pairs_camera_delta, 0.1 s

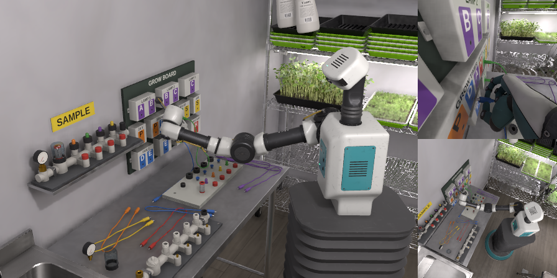R -173 -22 1965, -45 60 66, 62 -32 71, 1, tips 18 34 107, 23 56 108, 6 45 63, -11 44 56, -23 42 51. Base. Camera 975, 0 -92 -40

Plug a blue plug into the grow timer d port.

position x=-7 y=-2 z=+5 rotation rx=+0.0 ry=-0.1 rz=+0.1 grip=-1 thumb thumb_x=+2 thumb_y=+12 thumb_z=-7 index index_x=-2 index_y=-11 index_z=-6 middle middle_x=+0 middle_y=+0 middle_z=+0 ring ring_x=+1 ring_y=-1 ring_z=+0 little little_x=+1 little_y=+0 little_z=-1
